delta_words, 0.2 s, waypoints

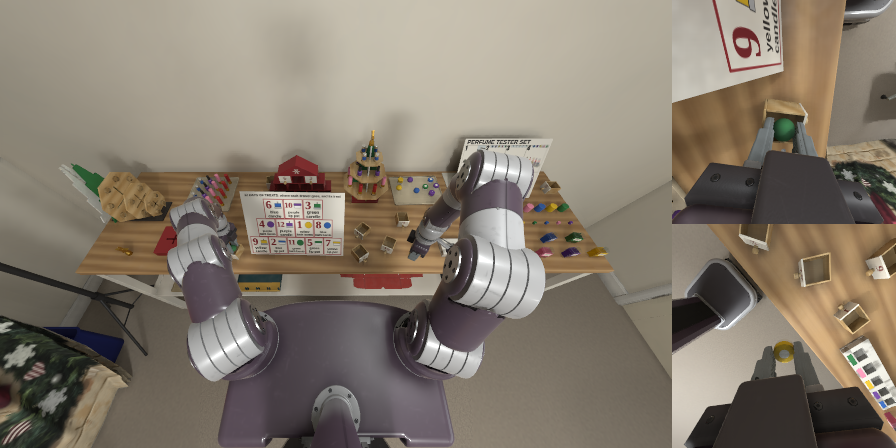R 287 750 358, 0 100 0, 48 0 88, 28. L -458 886 452, -2 99 -11, -24 -11 -96, 29. Base. Head 0 57. Camera 942, 0 84 54, 100 0 0

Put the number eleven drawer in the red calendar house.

R right 0 close 28 L away 3 close 29 B500500500
